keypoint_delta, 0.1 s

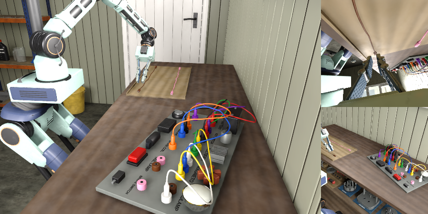R -100 385 1230, -13 68 -72, 99 1 -17, 16. Base. Camera 446, 0 40 91, 100 0 0

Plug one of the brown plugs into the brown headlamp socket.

R500501497500500500500500500 B500500500
